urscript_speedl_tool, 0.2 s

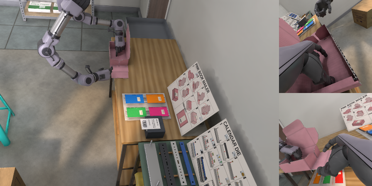R -72 1169 1274, 14 40 90, 97 -22 -5, 32, tips 15 13 125, 23 78 126, 5 44 74, -11 40 66, -27 38 59. L -15 1223 1547, -1 100 1, -22 -1 98, 44, tips 15 -6 124, 24 -86 125, 5 -43 74, -11 -40 66, -27 -38 59. Base. Camera 2039, 10 73 67, 99 -14 0

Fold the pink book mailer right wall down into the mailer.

speedl(in_tool([-0.026, -0.061, 0.015, -0.37, 0.24, 0.35]), a=5) # right
rq_move(167) # right
set_thumb([0.000, 0.006, 0.000]) # right
set_index([0.000, 0.010, 0.000]) # right
set_middle([0.000, 0.000, 0.000]) # right
set_ring([0.000, 0.000, 0.000]) # right
set_little([0.000, 0.000, 0.000]) # right
speedl(in_tool([0.000, 0.000, 0.000, 0.00, 0.00, 0.00]), a=5) # left
rq_move(135) # left
set_thumb([0.000, 0.000, 0.000]) # left
set_index([0.000, 0.000, 0.000]) # left
set_middle([0.000, 0.000, 0.000]) # left
set_ring([0.000, 0.000, 0.000]) # left
set_little([0.000, 0.000, 0.000]) # left
set_base([0.000, 0.000, 0.00])
